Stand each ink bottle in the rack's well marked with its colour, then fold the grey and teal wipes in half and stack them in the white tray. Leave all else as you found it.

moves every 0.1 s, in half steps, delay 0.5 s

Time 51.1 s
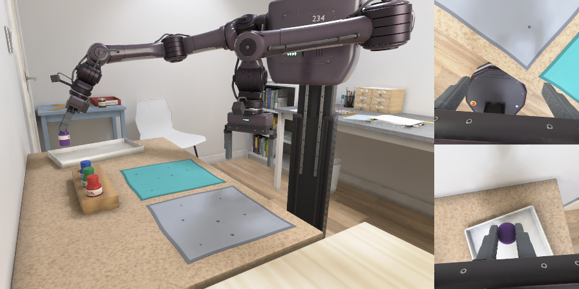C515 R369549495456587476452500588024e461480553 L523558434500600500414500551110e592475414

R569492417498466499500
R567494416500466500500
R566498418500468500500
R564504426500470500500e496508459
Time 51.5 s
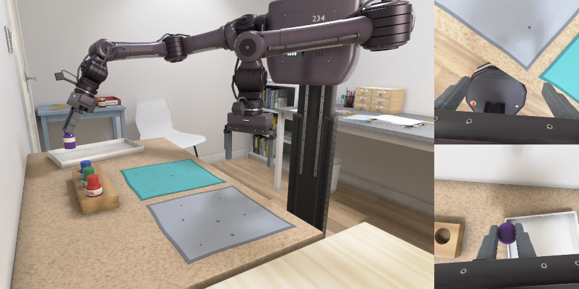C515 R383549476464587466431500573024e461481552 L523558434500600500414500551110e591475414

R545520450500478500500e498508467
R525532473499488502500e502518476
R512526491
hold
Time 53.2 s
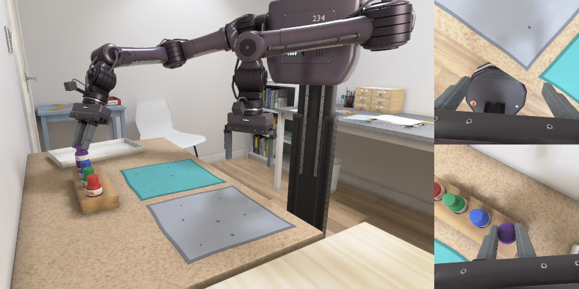C515 R403554449479587455410500543024e461486541 L523558434500600500414500551110e591475414

R504530500
R503518502
hold
hold
R503498502500500500521
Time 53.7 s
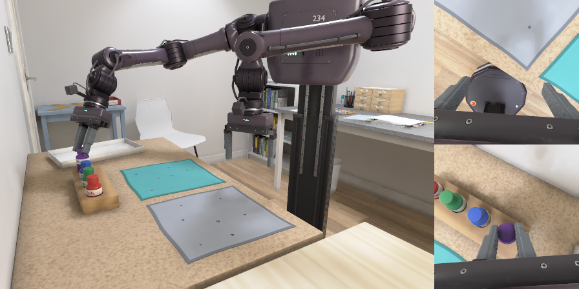C515 R404559449479587455410500543024e461488541 L523558434500600500414500551110e591475414

hold
hold
hold
hold
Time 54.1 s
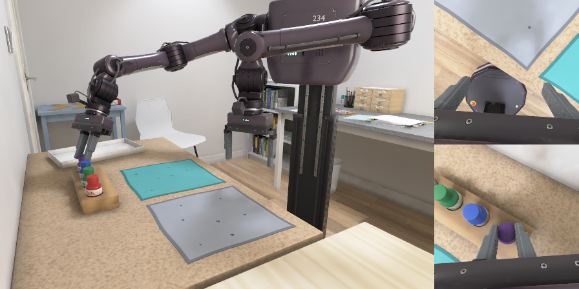C515 R404562449478587455410500543024e462489541 L523558434500600500414500551110e591475414

hold
R502484501
R502462501 Le494494503
R514446492500502500500 L505498499499502502496
R538440478500506500500 L506494494495506504500e505484496
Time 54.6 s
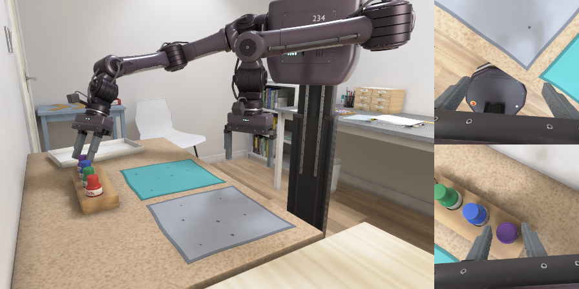C515 R404562449479587455410500543045e462489541 L523558434500600500414500551110e591475414

R559454462500512500500 L510494487493510508490e508472491
R570476450500516500500e499508474 L512492484492512509500e516466488
R578494445501516498500 L513490482492514509493e519470488
R581496443501516498500 L513490482490514510500
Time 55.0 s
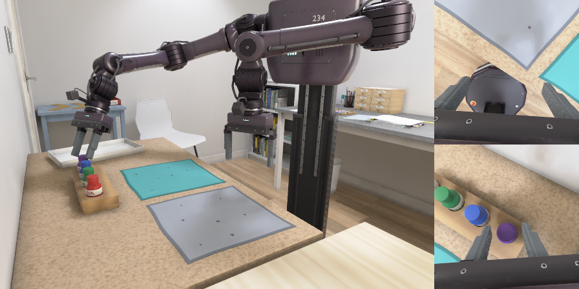C515 R404558449478587455410500543045e461487541 L523558434500600500414500551110e591474414

R582500446501516498500 L513492482490514510494
R580498445500516500500 L512490484492514509500
R580498445502516501503 L512490484491514511494
R581498443502518501500 L513490482490514510500
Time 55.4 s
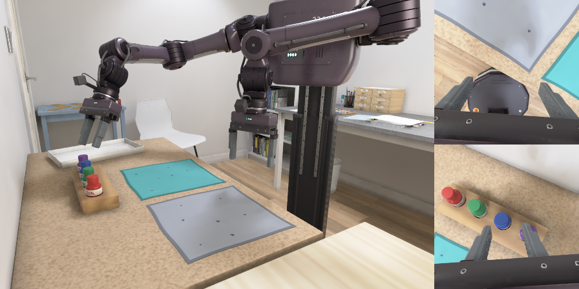C515 R417549439474587457414500552045e461487538 L524557431494600495419498558094e596467411

R581498443500518500500 L513490482491514508493
R582500446501516498500 L512492484490514510500
R581498447501516498500 L512492484490514510494
R582498446500516500500 L512490484491514511500
